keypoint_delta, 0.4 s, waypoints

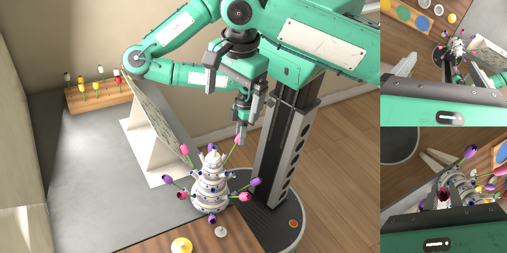R 196 871 854, -4 92 -40, 17 -39 -91, 23. L 93 443 545, -1 100 0, -68 -1 73, 110. Base. Camera 1862, 1 69 73, 100 -2 0

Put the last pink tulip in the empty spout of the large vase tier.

R506497493492500508500509516 L500500500500500500500500500 B500500500
